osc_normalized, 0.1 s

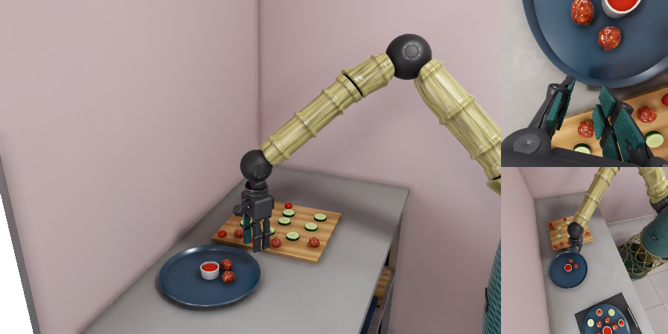R 787 -125 878, 0 0 -100, 77 -64 0, 38. Base. Camera 384 1049 1659, 31 -86 -41, -94 -33 -1

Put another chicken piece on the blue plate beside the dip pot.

[-0.099, -0.090, 0.005, 0.001, -0.004, 0.044, 0.32, 0.000, 0.000, 0.000]
